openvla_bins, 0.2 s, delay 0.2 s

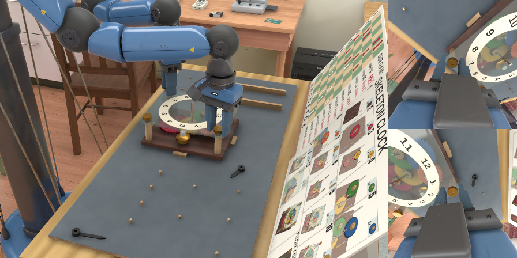R 61 -3 1047, 0 83 56, 83 31 -46, 32. L -71 -118 1218, 0 83 56, 32 53 -79, 32. Base. Camera 685, 0 -83 -56

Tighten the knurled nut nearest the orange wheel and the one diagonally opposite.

128 128 128 128 58 80 87 128 128 128 128 58 81 87 128 128 128
